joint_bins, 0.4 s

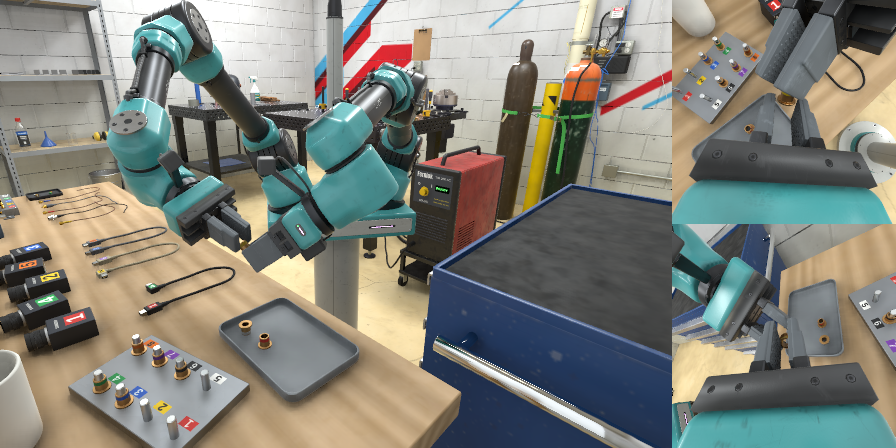R joints 13 35 85 69 45 84, 724 -275 1027, 61 71 -36, 63 -71 -32, 13. L joints -28 69 45 39 60 83, 730 -247 995, -8 -82 -57, -96 21 -17, 23. Camera 1264 -222 1250, -92 16 -37, 17 99 0

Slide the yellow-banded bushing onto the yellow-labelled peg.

128 128 128 128 128 128 0 130 128 129 127 129 126 83
